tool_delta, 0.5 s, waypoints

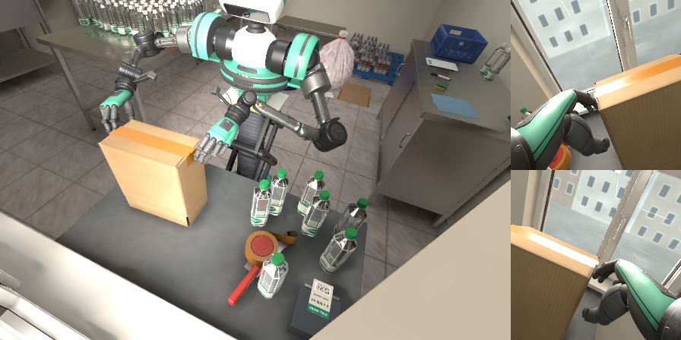R -396 520 656, 17 84 -52, -29 -46 -84, 60, tips 15 9 124, 24 84 126, 6 84 125, -10 40 66, -22 39 60. L -118 524 563, -44 86 -25, 24 38 90, 60, tips 15 -9 124, 24 -85 126, 6 -85 125, -10 -41 66, -22 -39 60. Base. Camera 792, 6 72 70, 100 -8 0

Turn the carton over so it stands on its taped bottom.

R491577522519499510501t500500500i501500500m500500500r500500500l500500500 L504415523480499495501m500500500l500500500 B500500500
